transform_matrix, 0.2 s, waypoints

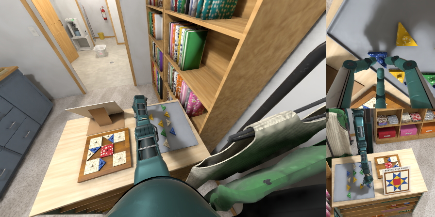R 685 169 886, 0 0 -100, -89 -46 0, 23, tips 0 -20 152, 18 10 152, -17 10 152. Base. Camera 111 -2 1571, 69 -1 -72, -2 -100 0
matrix: 0.463 -0.886 0.001 0.685 -0.886 -0.463 0.000 0.169 0.001 -0.001 -1.000 0.886; gripper: 0.023; thumb: 0.000 -0.020 0.152; index: 0.018 0.010 0.152; middle: -0.017 0.010 0.152
base: 0.000 0.000 0.000

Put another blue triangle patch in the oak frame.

matrix: 0.464 -0.886 0.002 0.685 -0.886 -0.464 0.000 0.169 0.001 -0.001 -1.000 0.882; gripper: 0.022; thumb: 0.000 -0.018 0.152; index: 0.016 0.009 0.152; middle: -0.015 0.009 0.152
